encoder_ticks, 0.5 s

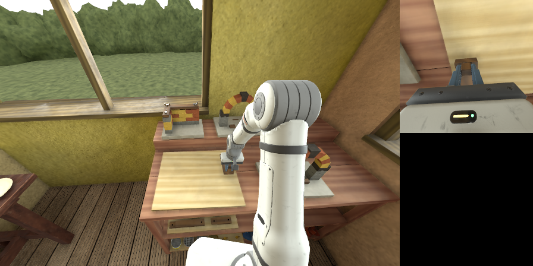R joints -8 28 121 0 26 -2, 513 62 92, 7 1 -100, -17 99 -1, 22. Torso joints 531. Base. Head 8 39. Camera 8 162 753, 77 10 -63, 13 -99 0
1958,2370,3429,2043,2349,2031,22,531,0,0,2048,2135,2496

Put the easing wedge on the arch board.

1941,2414,3397,2045,2333,2046,0,531,0,0,2048,2135,2496
